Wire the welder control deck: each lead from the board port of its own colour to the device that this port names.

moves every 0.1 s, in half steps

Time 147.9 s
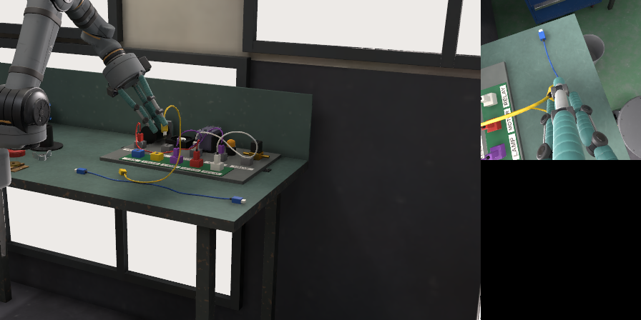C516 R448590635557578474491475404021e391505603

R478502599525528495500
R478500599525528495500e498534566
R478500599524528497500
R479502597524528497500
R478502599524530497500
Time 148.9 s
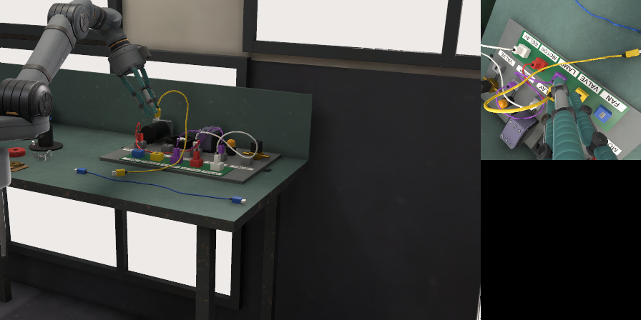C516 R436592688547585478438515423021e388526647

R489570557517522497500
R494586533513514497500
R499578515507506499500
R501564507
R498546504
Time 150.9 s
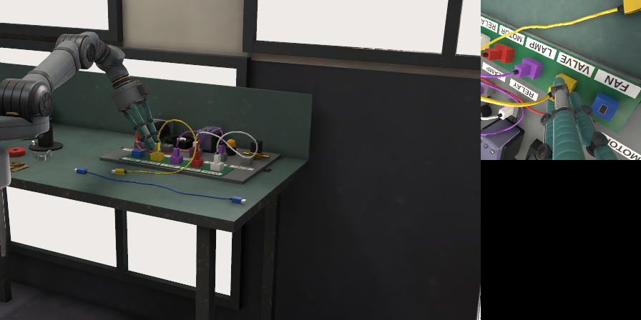C516 R434621696547586479428524435021e388545655

R499506502
R498508504499500502500
R496508503499510502500
R496510503499516502500
R499510502501512503500
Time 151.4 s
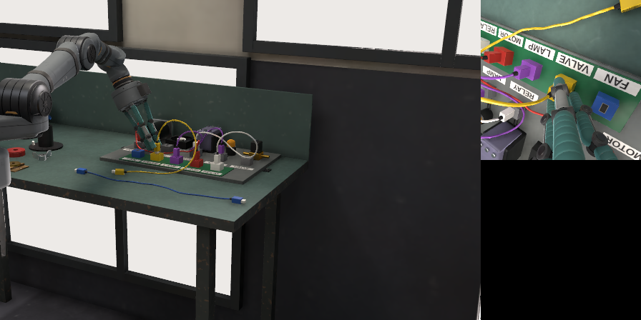C516 R434621697546586476424524439021e388546657

R500512500
R500512500502496501500
R498514499501490503500
hold
hold
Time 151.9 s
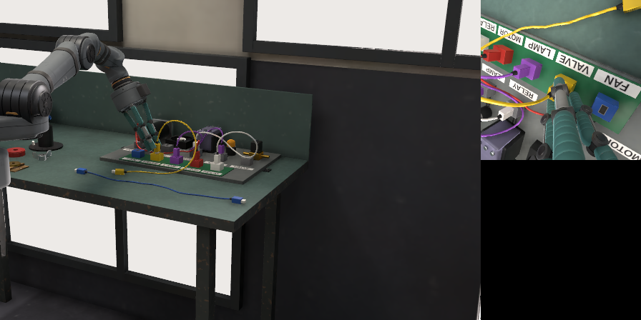C516 R434621696547586479426525437021e388546656

R499512502
hold
hold
R499506502
R502502501499500502510
hold
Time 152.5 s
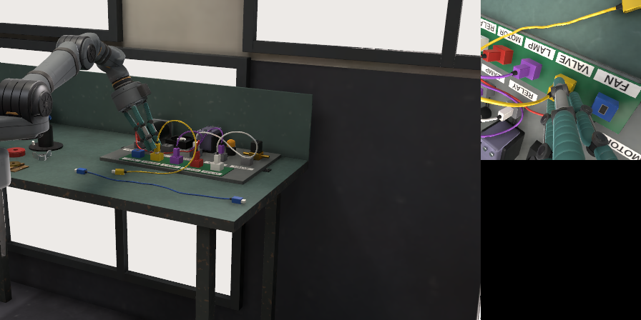C516 R434621697546586478426524437022e388546656

hold
R500498500
R500498500502496501500
R498500499503484504500
R497500496503472508500
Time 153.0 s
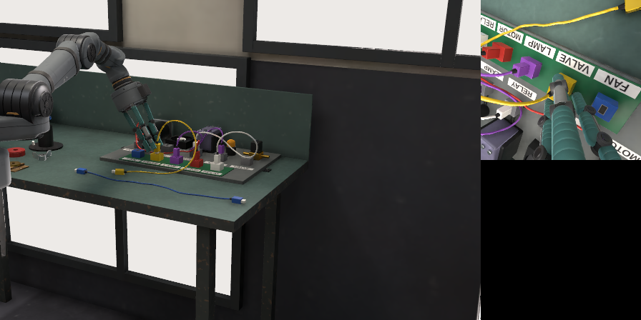C516 R434622697546587481429523433031e389545654

R499498493503464508500
R501498494503462508505
R500498496502464510500
R499498497502464510500
R499498497500464509500
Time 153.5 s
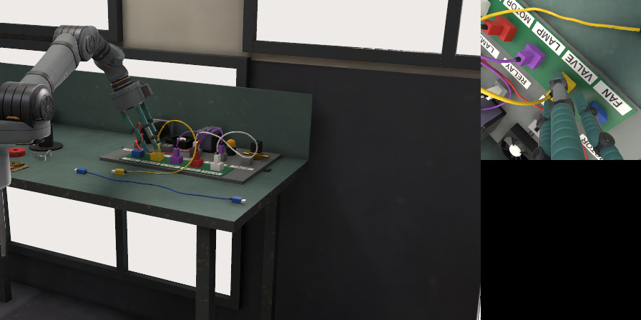C516 R434621695543590498454520414036e392538641

R500498496500462509500
R502500496500462509500
R503500495498464508500
R502498496499464506500
R502498496500462504500
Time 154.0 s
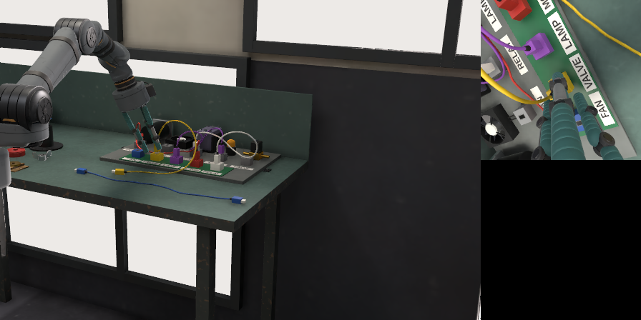C516 R435621694535593511485517403036e395533632

R503500495498462504500
R503500495498464504500
R502500496499464502500e512498472
R501498498501462498500
R502498496504462497500
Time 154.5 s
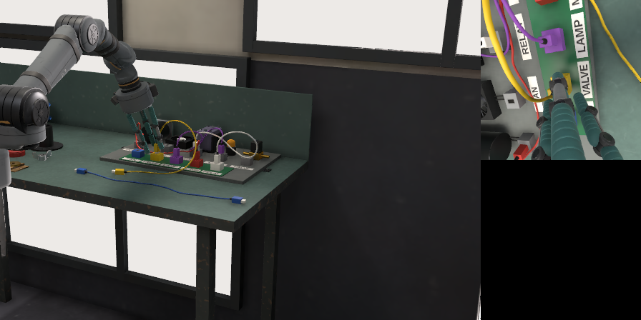C516 R435621693528594522520516403036e398530625

R502500496506464496493
R504500497508464493500
R505500496511466492500
R503500495515468492500
R502500496521470490500
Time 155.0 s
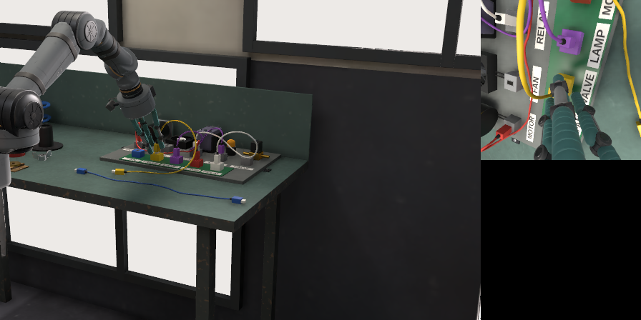C516 R436621692524589539551522417029e400528615

R501502498526476489500
R499502497528484490500
R499502497519492494500
hold
hold
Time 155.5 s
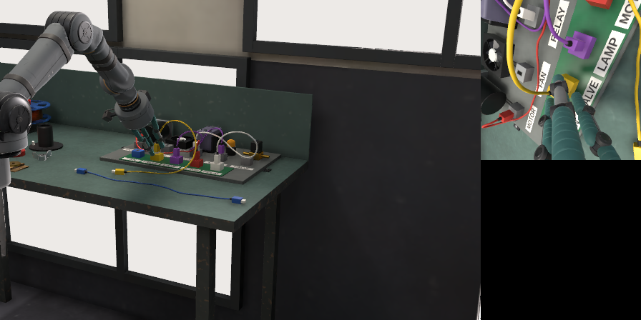C516 R436621691525579557564531429029e399528606

R499500502500500500471
hold
hold
hold
hold
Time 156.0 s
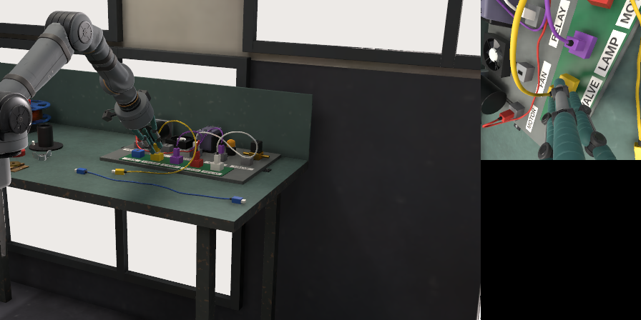C516 R436621692525578557564531429018e399528606

hold
hold
hold
R500500500
R500496500
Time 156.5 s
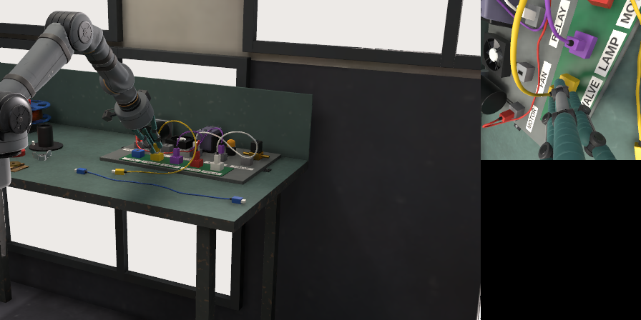C516 R436621692525578557564531429017e399528606

R500488500
R500478500
R500466500
R499468497
R500472500
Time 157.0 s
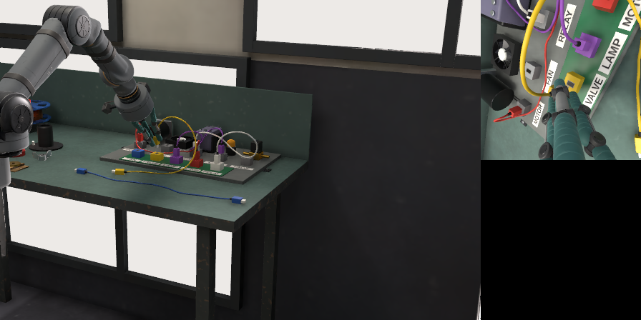C516 R436614692525578557564531429017e399524605

R502484501
hold
R500500500
hold
R500496500
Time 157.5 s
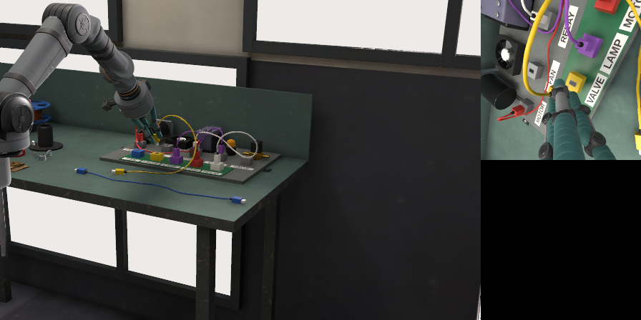C516 R436613692525579557564531429017e398523604

R500480500
R500458500
R503434499
R512418499
R537418499
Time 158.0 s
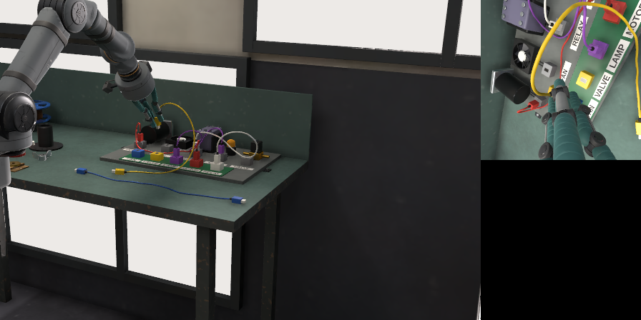C516 R437600692525578557564531429017e398517601

R564432497499500502500
R589460498
R602486498502502501500
R607498497e557536511
R608498495e561544513
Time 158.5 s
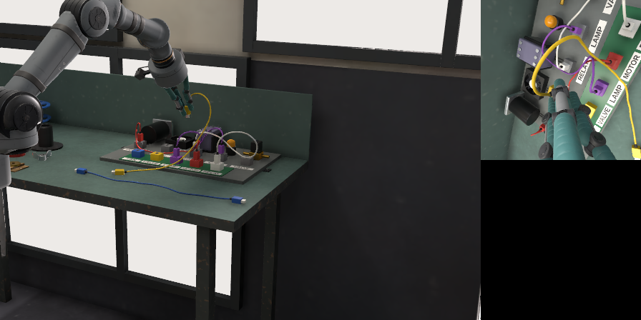C516 R460590691524579556563532429017e410519602

R607500494501502498500e561540518
R607502497
R606500498503502499500
R606502496502502501500
R604516495
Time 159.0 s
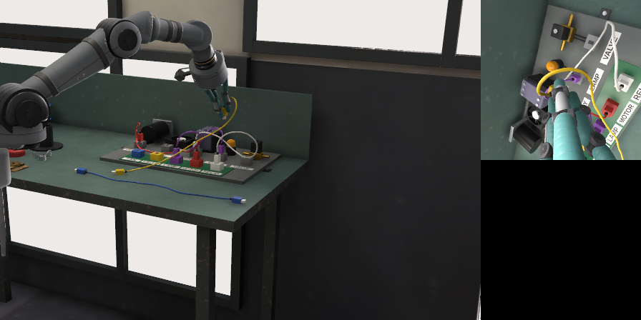C516 R491590689523579557562533429017e427531609

R598534496501504498500
R576562496
R549582496
R529580497
R515568497e511544497
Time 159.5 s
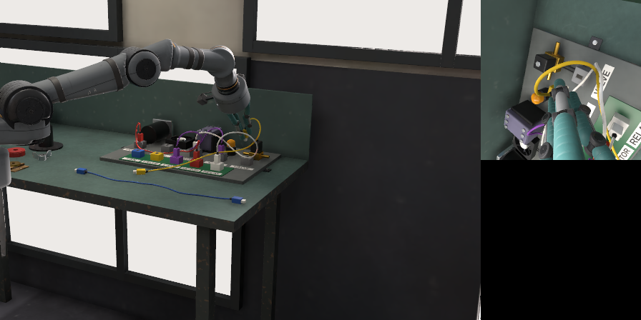C516 R505608689524579557561533428017e438549615

R506552496
R504540497
R503528499
R502518501
R500510500
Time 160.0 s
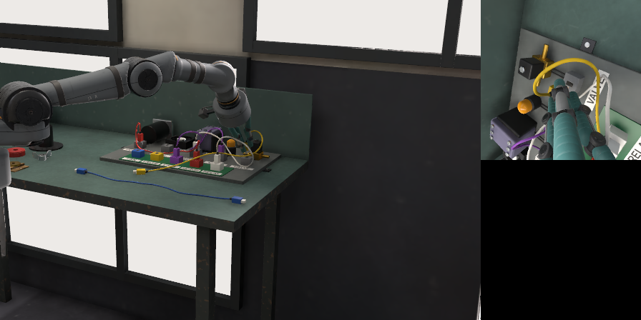C516 R506617689525579557561533428017e439555614

hold
hold
hold
R500504496
R499510493
R502512496
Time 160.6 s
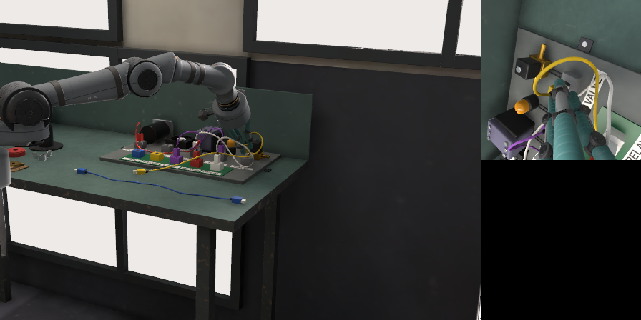C516 R506618688525579556561533428017e439555613

R504510502
R506508505
R506506505
R504506502500496500500
R500508500500492500500
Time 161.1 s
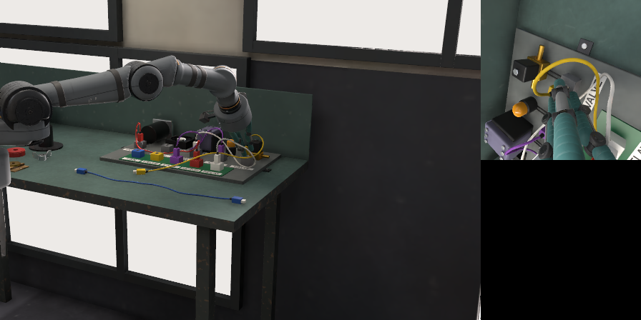C516 R507620688524579557562533429017e440558615

R499508497
R497508496
R497510496497510501500
R499510497499518502500
R500510500
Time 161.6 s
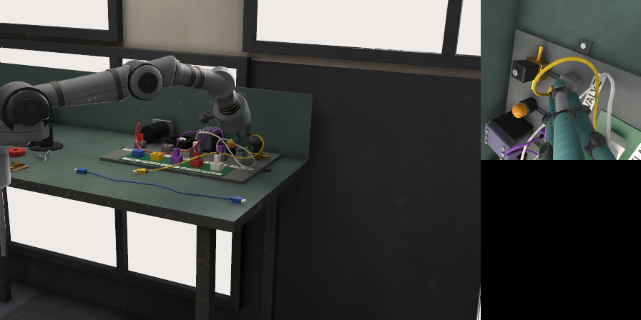C516 R507620688525578557560533428017e439556614

R502512501
R502514501497496501500
R500516500498492499500
hold
R500516500497498501500
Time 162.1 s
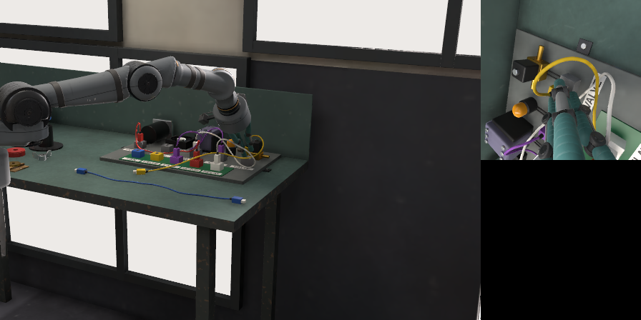C516 R507620688525578558561534428017e440557613

hold
hold
R500510500
R501504498
R503504499
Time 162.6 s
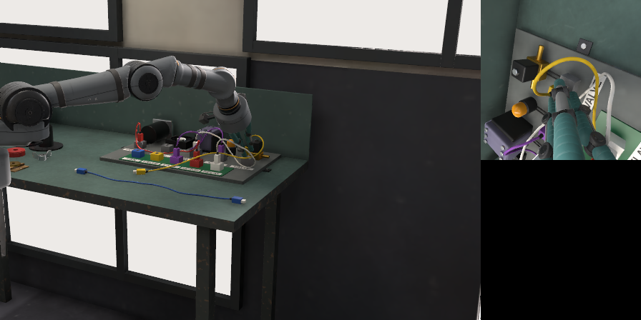C516 R507620688525578557561533428017e440557614

R502504501
R502504501498496499500
R500504500498490499500
R499506497500492500500
R497506496
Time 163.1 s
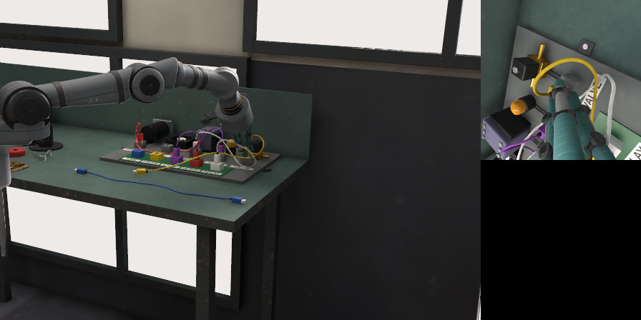C516 R507620688522578558565533431017e441558614

R498508495499510502500
R500508496496520503500
R501510498497518501500
R502512501
R503514499499498502500
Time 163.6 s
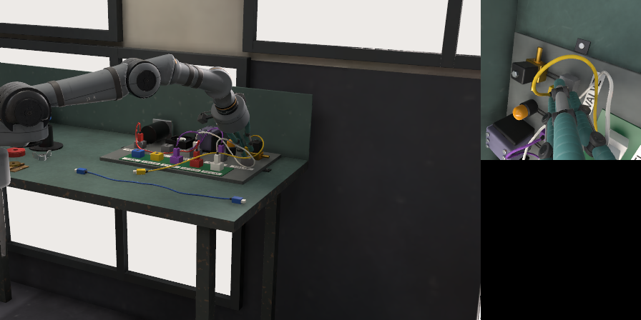C516 R507620688527578556558533426017e439556614

R501516498499490502500
R501516498497492501500
hold
hold
R500520500
R502526501
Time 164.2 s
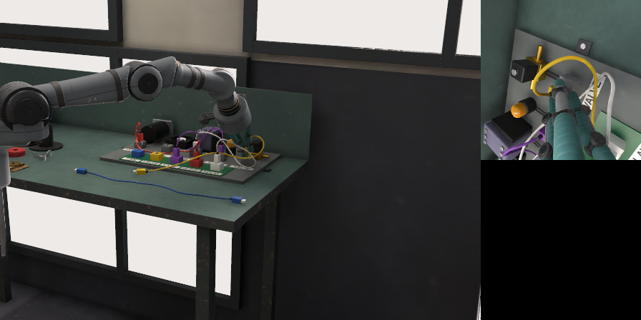C516 R507621688525578558561533428017e440557614

R503532499497496501500
R503534499496494503500
R502536501495502502500
R499536502495512502500
R498536499495504502500
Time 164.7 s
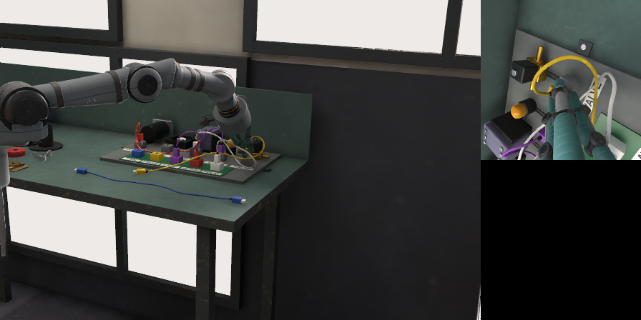C516 R507621688527577558561533428017e440558613

R501536498494492504500
R501538498493496505500
R500534500494506504500e498512508
R499518497
R499508497
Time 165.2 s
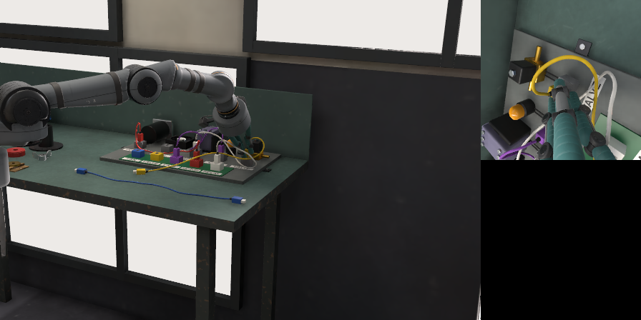C516 R507622688526577558561533428017e440559613

R499500497495500504500
R501496498
hold
R501496498500500500500
hold
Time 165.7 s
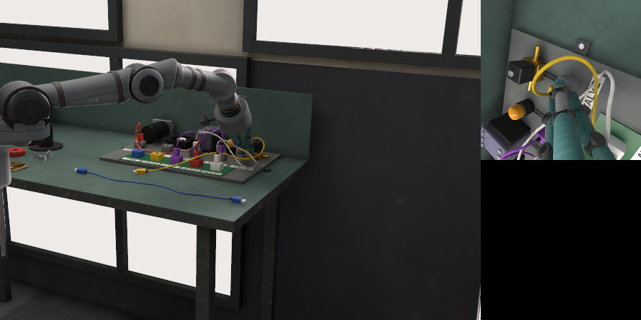C516 R507622688524579556561533428017e440559614

hold
R499498497
R501500498500500500510
hold
hold
hold
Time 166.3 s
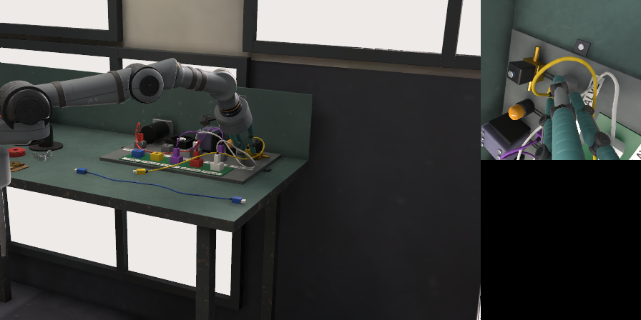C516 R507622688524579556561533428027e440559614

R498500499
R494484490
R489466481
R487442469
R482426460
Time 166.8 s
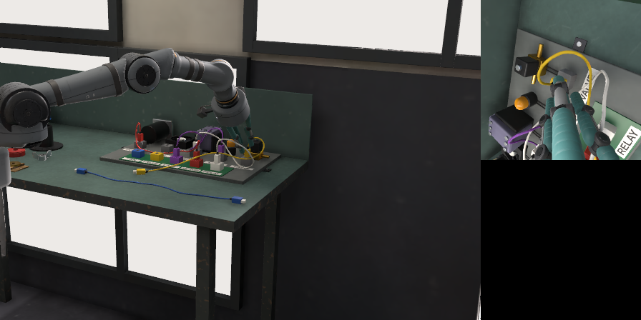C516 R505613683525579556561533428027e439552610

R479416453
R475416453
R470424458496504512500
R464436466495510522500
R457456478492514529500
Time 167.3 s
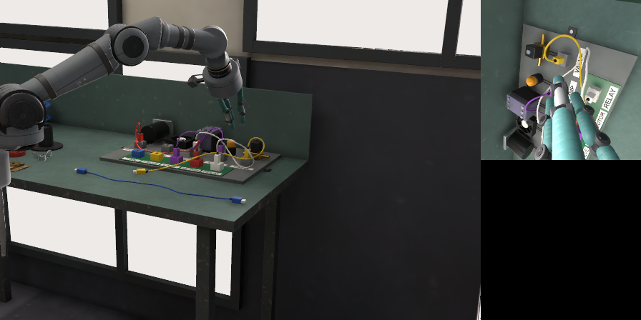C516 R497593672520582554553537424027e434534600

R453472483490518533500e496484516
R448482491490518533500e495490522
R445490494488518532500
R443496498486520531500
R442500499486520531500
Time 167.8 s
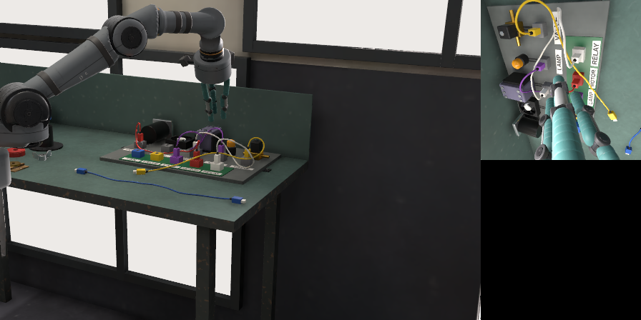C516 R483589670503590543527541413027e432529605

R440502499485520528500
R442502499485520528500
R442500499484520528500
R442502499482520527500
R442502499482520527500
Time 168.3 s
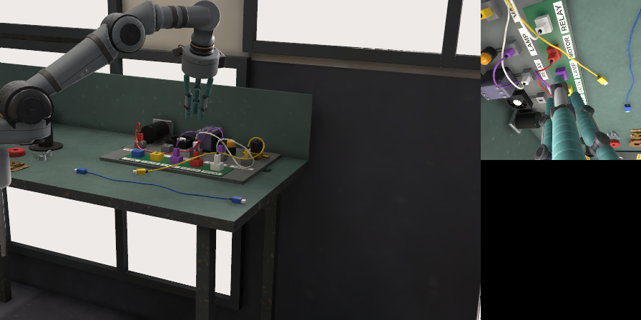C516 R467589670487594531500532405027e429528613

R442502499482522527500
R442502499480522526500
R442502499478520525533
R442502499477520522500
R442504499476520521500
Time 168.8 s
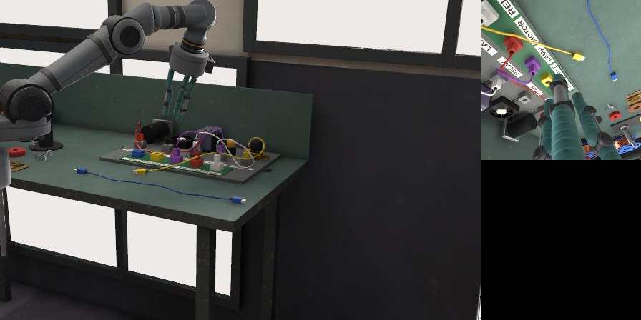C516 R454589670473594520478514403033e427530621

R441508497476520521500
R445516499476520521500
R449530499474520520500
R457542500475518519500
R467562499478516516500
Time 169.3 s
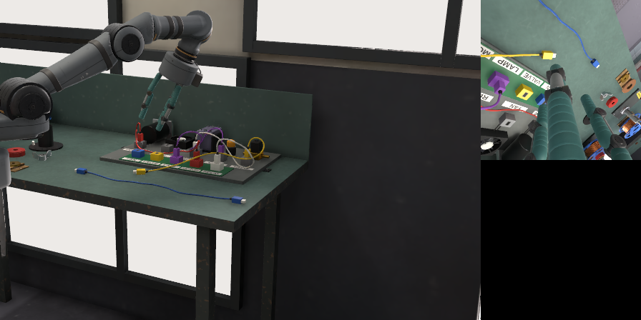C516 R439596670456590504458484411060e426536630

R477578497484512510500e510530507
R485584499491506504500e507524499
R494580499e506516496
R496564503e505512496
R499546502e504508497
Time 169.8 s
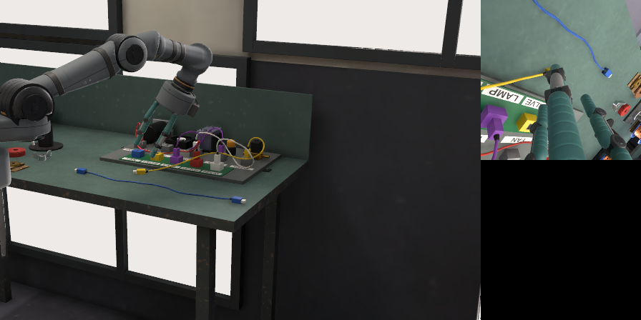C516 R436616670453588500456476414060e427542631

R500524500
hold
R502498501500500500500
hold
hold
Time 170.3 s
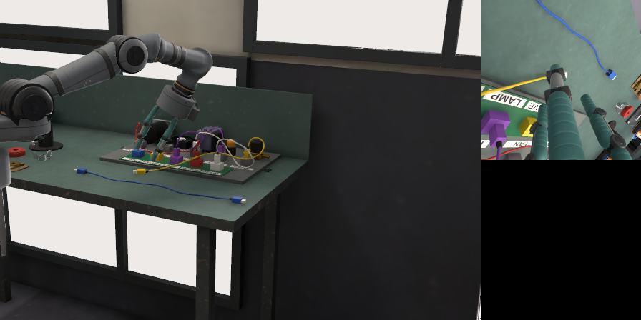C516 R436618670453588500456476414060e428543631

R496514500500500504474
R490530497501500512500
R489542499501500521500
R489542499500500522500
R488536501500500518500
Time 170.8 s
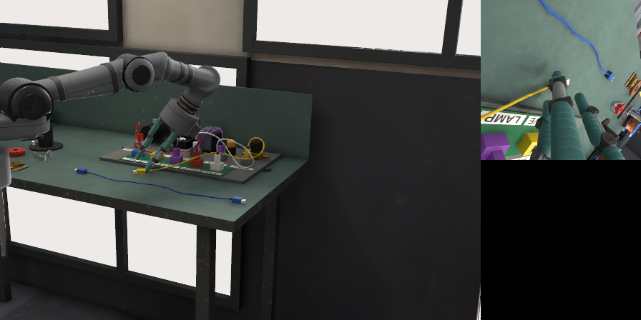C516 R433627669441581500459470414035e431555633

R487528500500500509500
R489520499500500504500
R494514499
R496510500
R495510502
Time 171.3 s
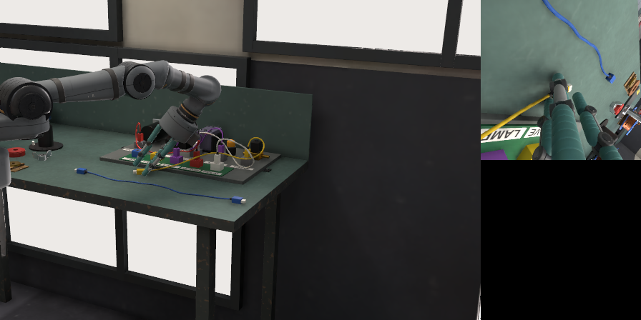C516 R431631669438579500460470413034e432560633

hold
R495510502500500500490
R495510502500500500490
R495508502499498502467
hold
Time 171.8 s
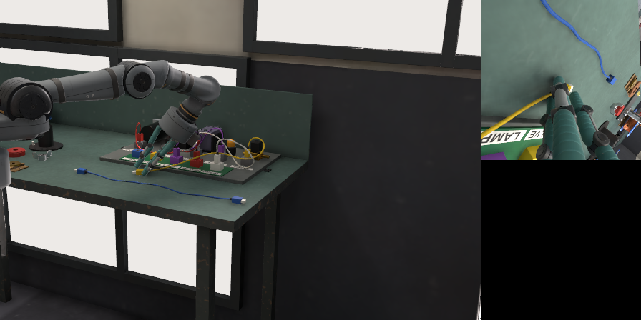C516 R431631669439579500461469413023e432560633

R495506506502500501500
hold
hold
hold
R496498503
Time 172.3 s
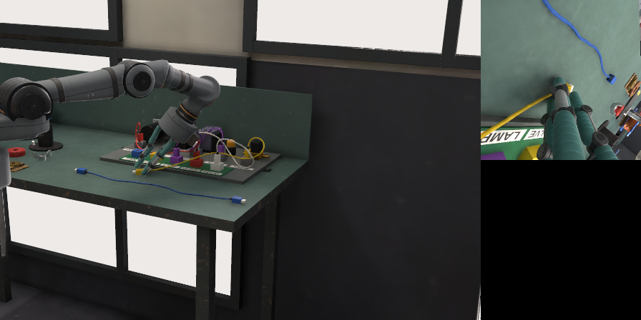C516 R431631669439579500460469413021e432559633

R496486503
R500472500
R501464498
R501470498
R497484501
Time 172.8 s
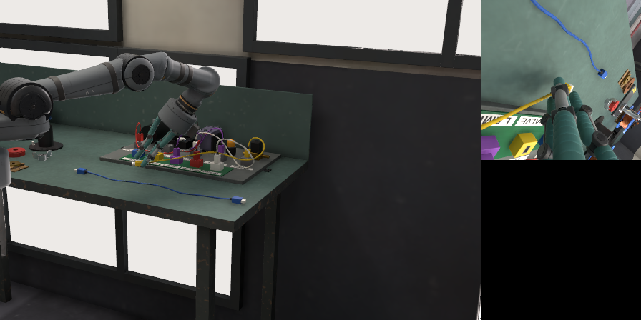C516 R431624669439579501460470413021e431555633

hold
hold
hold
hold
R500482500498500495500
R500462500495502488500
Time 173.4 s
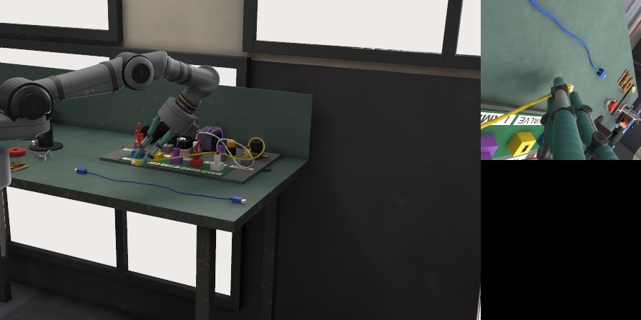C516 R431623669439580500460470413021e430553633

R497448501491502478500
R495444502489504469500
R494444504489504465500e444410491
R495446502490504463500e441422488
R495446502490506463500e439432491
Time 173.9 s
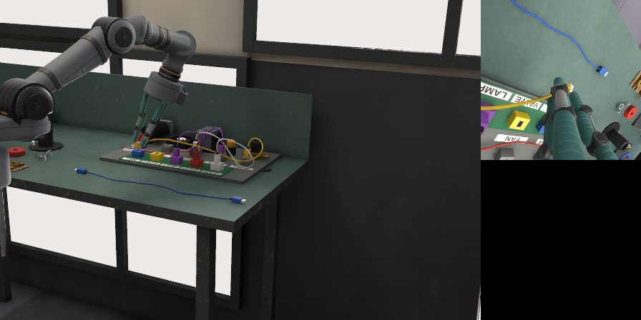C516 R430608670464593494449475418021e418530631

R494446504490506463500
R495448509490506463500
R497452514491506464500
R501456521491506464500
R502462526492506462500
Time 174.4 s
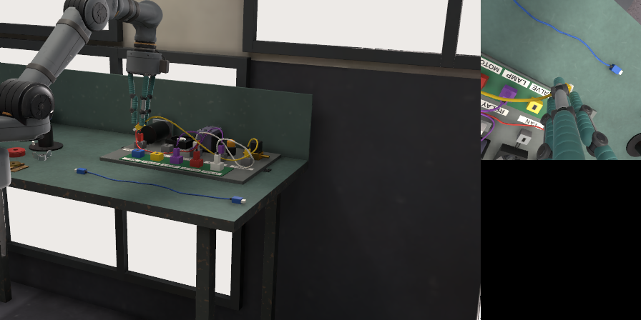C516 R429595673497599487438488423021e402517631

R505470534492506462500
R508478538494506463500
R509486539495506461500
R509492539497504462500
R509496540497504462500
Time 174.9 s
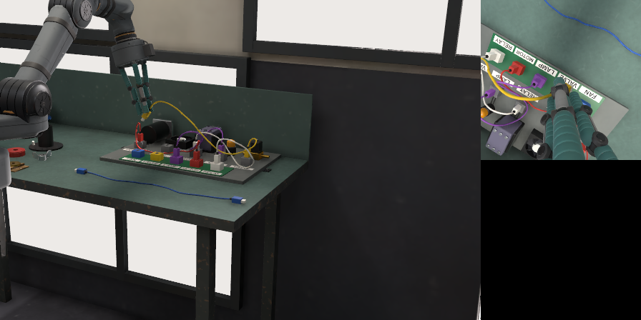C516 R431589681527594482432505426021e390517640

R510502541498504461500
R509510540499504462500
R506518537499504462500
R506524532499504462500
R502534530501502462500
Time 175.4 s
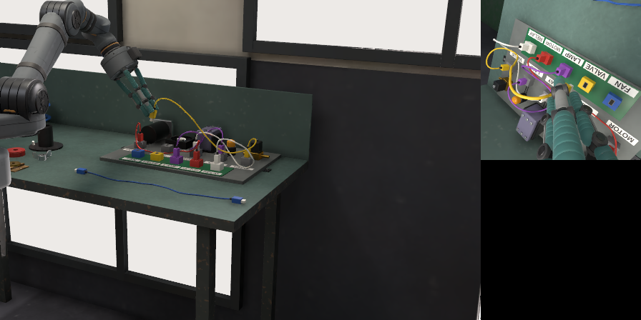C516 R433592692560577478436530429021e380524652

R502550523502502465500e474554534
R500566518502502470500
R503572511500500482500
R501570507
R501556503502500501500
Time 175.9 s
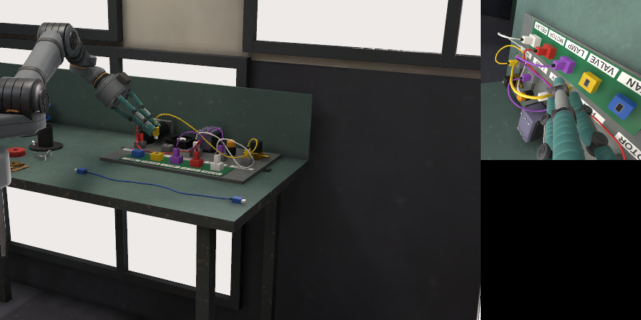C516 R434609697575562477443543430021e375539660

R502540501
R502528501
R499520502
R499510502500500500500
hold
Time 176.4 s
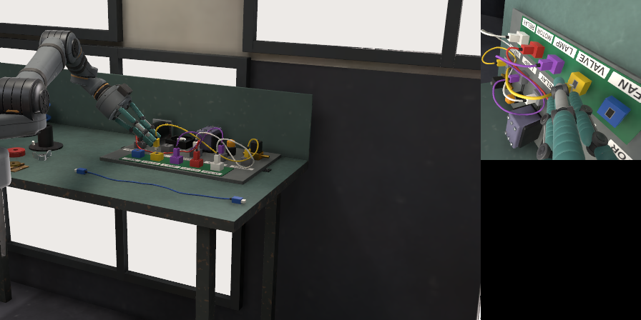C516 R434617697575562478443544430021e375544662

hold
hold
R499506497
R499512497502502501500
R502512496
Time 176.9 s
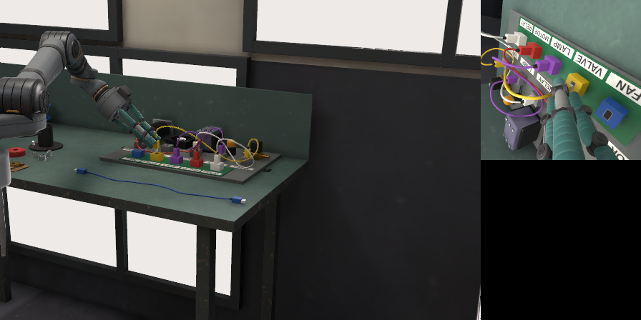C516 R434618697575563477442544431021e375544662

R505508496
R505508494
R505508494
R504506497500496500500
R503506499498492499500
